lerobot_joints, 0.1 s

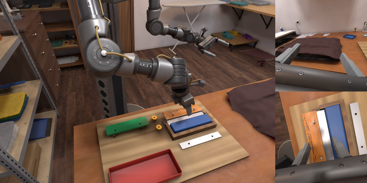R joints 34 29 -60 82 -51 -36 57, 494 -161 845, 22 27 -94, 77 -63 0, 61. L joints 1 -6 45 83 -65 -4 148, 529 295 968, 93 -37 -7, -36 -86 -37, 110. Torso joints 945. Base. Camera 579 -706 1364, -42 65 -64, 84 54 0
{"right_j1.pos": 33.6, "right_j2.pos": 28.9, "right_j3.pos": -60.5, "right_j4.pos": 82.1, "right_j5.pos": -50.8, "right_j6.pos": -36.4, "right_j7.pos": 56.9, "right_grip.pos": 56, "left_j1.pos": 1.3, "left_j2.pos": -5.5, "left_j3.pos": 44.7, "left_j4.pos": 83.3, "left_j5.pos": -65.1, "left_j6.pos": -4.4, "left_j7.pos": 147.6, "left_grip.pos": 100, "t1.pos": 944.9, "forward.pos": 0.0, "left.pos": 0.0, "turn_left.pos": 0.0}

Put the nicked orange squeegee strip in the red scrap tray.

{"right_j1.pos": 31.2, "right_j2.pos": 28.7, "right_j3.pos": -61.2, "right_j4.pos": 84.8, "right_j5.pos": -48.2, "right_j6.pos": -39.0, "right_j7.pos": 57.2, "right_grip.pos": 56, "left_j1.pos": 1.3, "left_j2.pos": -5.6, "left_j3.pos": 44.7, "left_j4.pos": 83.3, "left_j5.pos": -65.0, "left_j6.pos": -4.4, "left_j7.pos": 147.6, "left_grip.pos": 100, "t1.pos": 945.0, "forward.pos": 0.0, "left.pos": 0.0, "turn_left.pos": 0.0}
